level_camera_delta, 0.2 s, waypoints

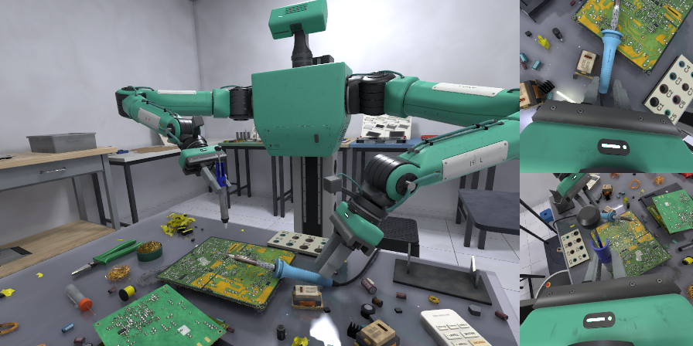R -102 163 618, 53 64 -55, -73 1 -69, 20. L 110 288 455, -57 82 0, -1 -1 100, 27. Base. Camera 333, -1 21 98, 100 5 0

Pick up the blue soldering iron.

R500500500500500500480 L490514500500500500500 B500500500
